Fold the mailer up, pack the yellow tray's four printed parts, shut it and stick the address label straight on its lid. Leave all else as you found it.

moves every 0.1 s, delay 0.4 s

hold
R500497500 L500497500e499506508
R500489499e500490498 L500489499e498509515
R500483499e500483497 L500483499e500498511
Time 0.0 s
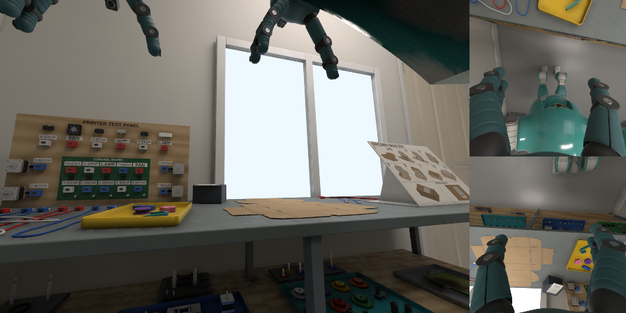C493 R525447313499600500407499463126t500425646i512574647m488574647e590425306 L451446300500600501593500537126t500575645i512426647m488426647e402417253 E479492

R500481499e501481497 L500481499e501486503
R500485500e500484498 L500485500e502485499
R500493502e500492499 L500493502e501493500
hold
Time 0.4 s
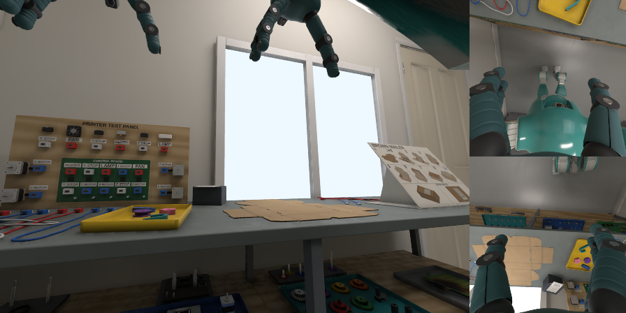C493 R525446313499600500407499463126t500425646i512574647m488574647e590426305 L451445300500600501593500537126t500575645i512426647m488426647e402422256 E479492

hold
L500500499
hold
E500539
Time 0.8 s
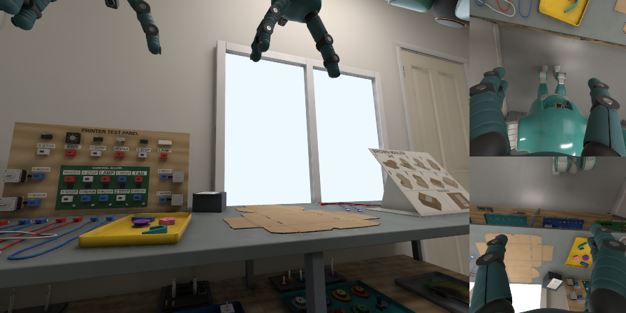C493 R525447313499600500407499463126t500425646i512574647m488574647e590425304 L451446300500600501593500537126t500575645i512426647m488426647e402423256 E479492

hold
hold
hold
hold
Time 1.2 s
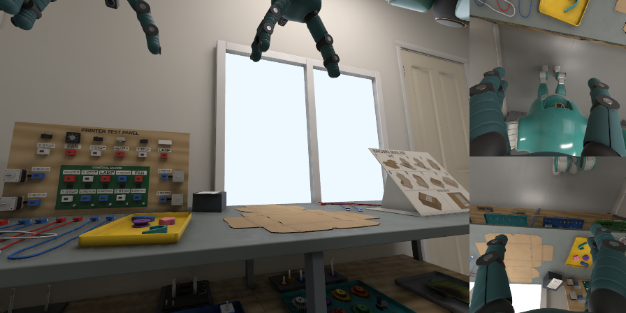C493 R525446313499600500407499463126t500425646i512574647m488574647e590425304 L451445300500600501593500537126t500575645i512426647m488426647e402423256 E479493

hold
R488508508502500501500e491504509 L489507507502496499500t500497500i500503500m500503500
R475516517503500501500e483506515 L477515514504491498500t500489500i500511500m500511500
R464523525504500501500e478504516 L466523520506487497500t500488500i500512500m500512500
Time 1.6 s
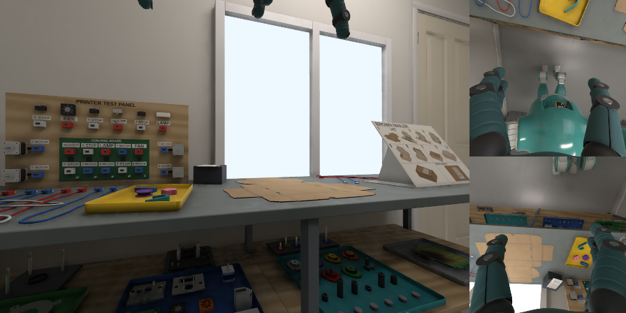C500 R525443312499600500407499463126t500425646i512574647m488574647e590421304 L451442299500600501593500537126t500575645i512426647m488426647e402419256 E479500

R459525529506500503500e475503515 L462526522507486496500t500489500i500511500m500511500
R457527530506500503500e473503514 L460526522507485496500t500492500i500511500m500511500
R457528531506500503500 L460527523507484496500t500494500i500511500m500511500
R457527531506500503500 L459527524508484496500t500495500i500511500m500511500
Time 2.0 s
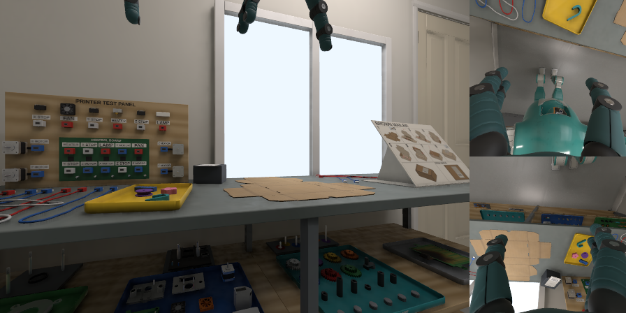C500 R518448317498600503407500463126t500425646i512574647m488574647e587423307 L445446303501600505589497545119t500569646i512433647m488433647e399421255 E479500

R457527531507500503500 L459528524508484497500t500494500i500511500m500511500
R457528531507500503500 L460527524508484497500t500493500i500504500m500504500
R457528531506500503500e466508510 L460527524507484496500t500492500i500504500m500504500
R456528531506500503500e465508508 L461527523507485496500t500492500i500504500m500504500
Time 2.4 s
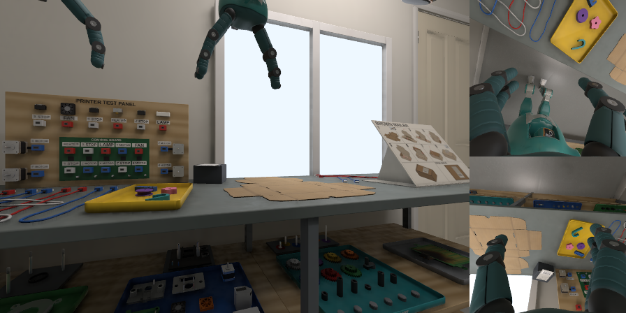C500 R499459331494599511407499463126t500425646i512574647m488574647e575424313 L427458313505599516576486563095t500558646i512446647m488446647e387430249 E479500

R456527531507500503500 L462526522507485497500t500501500i500502500m500502500
R457527531507500503500 L467522520507487497500t500489499i500512499m500512499
R457527531507500503500 L473518516506489497500t500497500i500502500m500502500
R457527531507500503500 L484511509
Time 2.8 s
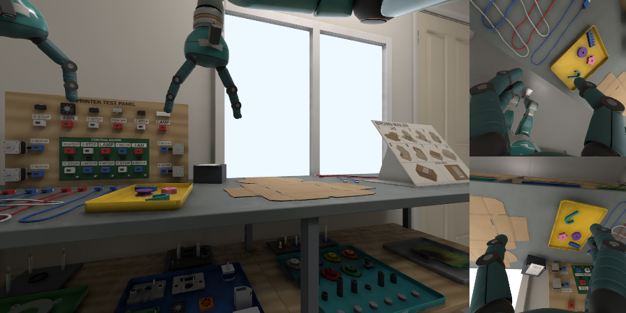C500 R480471344491598520407499463126t500425646i512574647m488574647e560428319 L410470324505596528558474577080t500550646i512453647m488453647e379438244 E479500

R459526530506500503500e460516499 L495503503501498500500t500501500
R464523527506500503500
R470518522505500502500
R482511513503500501500
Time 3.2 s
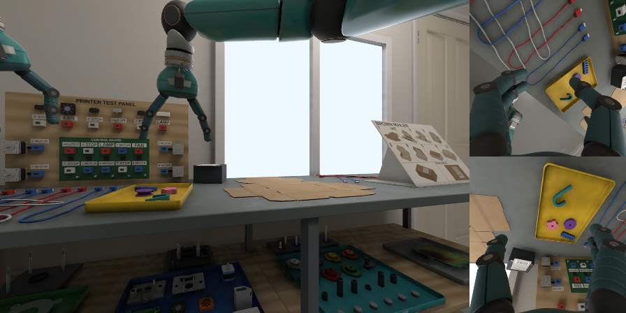C500 R461483357487595529407499463126t500425646i512574647m488574647e543435322 L396479332503593537542465584066t500544646i512460647m488460647e375444241 E479500

L500500500
R500499501
hold
hold
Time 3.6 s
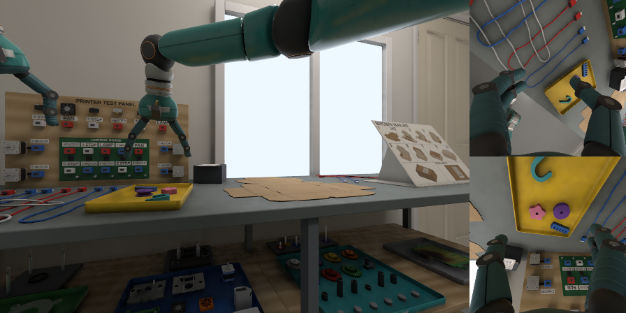C500 R447493368485593535407499463126t500425646i512574647m488574647e526442321 L396479332503593537542465584070t500545646i512458647m488458647e375444241 E479500

B500498500
B499495499
B498492499
L501500500 B498488498
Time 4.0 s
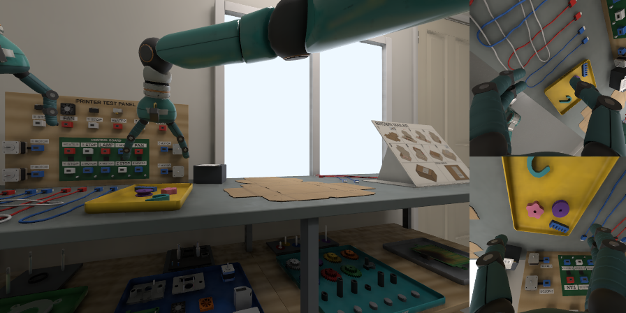C500 R446493368485592535407499463126t500425646i512574647m488574647e525443321 L396479332503593537542465584070t500545646i512458647m488458647e375444241 E479500

B498485498
B497482497
B496479496
B496476496
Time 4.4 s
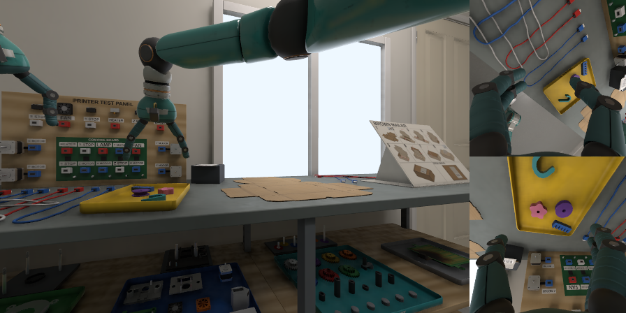C500 R446493368485592536407499463126t500425646i512574647m488574647e524443321 L396479332503593537542465584070t500544646i512458647m488458647e375444241 E479500

B495473496
B495470496
B495468495
B494467495
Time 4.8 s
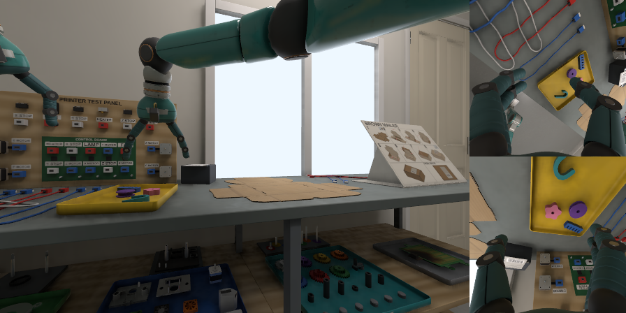C500 R446493368485592536407499463126t500425646i512574647m488574647e524443320 L396479332503593537542465584070t500544646i512458647m488458647e374445241 E479500

B494465494
B494464494
B493463494
B493462494
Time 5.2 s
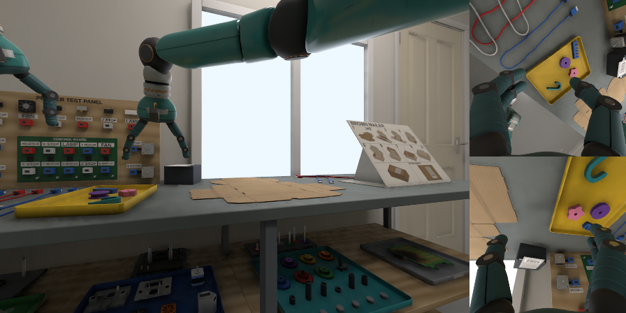C500 R446493368484592535407499463126t500425646i512574647m488574647e523443320 L396479332503593537542465584070t500545646i512458647m488458647e373445240 E479500

B493461494
B493461494
B493461494
B493461494
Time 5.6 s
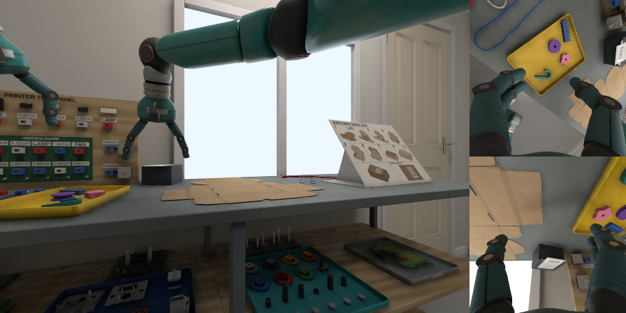C500 R446493368485592535407499463126t500425646i512574647m488574647e523443320 L396480332503593537542465584070t500545646i512458647m488458647e373444240 E479500

B494462494
B494464494
B494465495
B494467495
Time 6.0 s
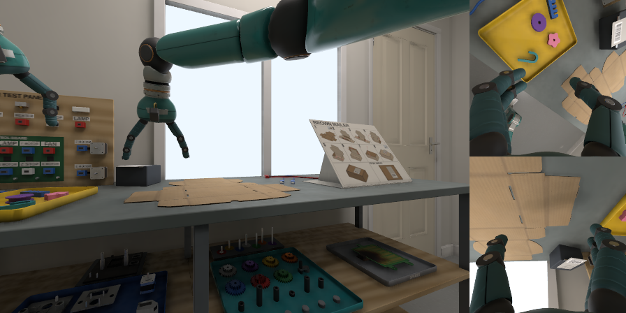C500 R446493368484592535407499463126t500425646i512574647m488574647e523443320 L396479332503593537542465584070t500545646i512458647m488458647e373444240 E479500

B494468495
B495470495
B495473496
B496476496
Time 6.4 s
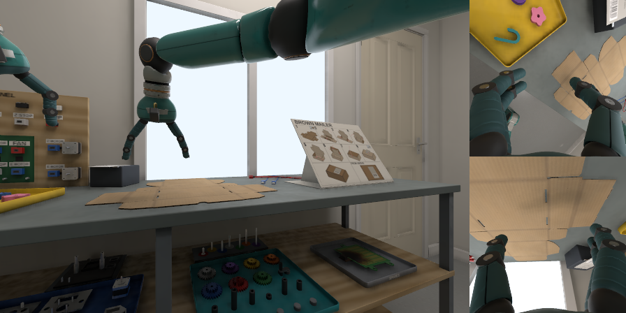C500 R446493368484592535407499463126t500425646i512574647m488574647e523443320 L396479332503593537542465584070t500545646i512458647m488458647e373444240 E479500

B496478497
B497481497
B497484497
B498488498
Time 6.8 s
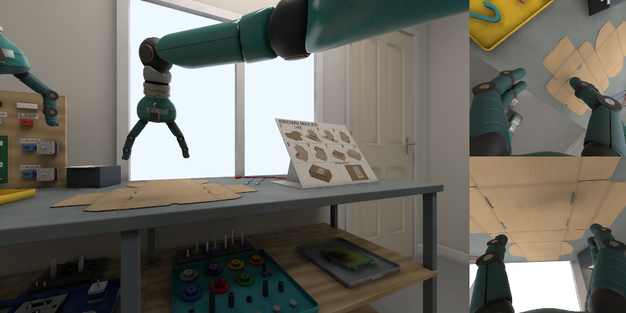C500 R446493368484592535407499463126t500425646i512574647m488574647e523443320 L396479332503593537542465584070t500545646i512458647m488458647e374444240 E479500

B499491499
B499495499
hold
hold
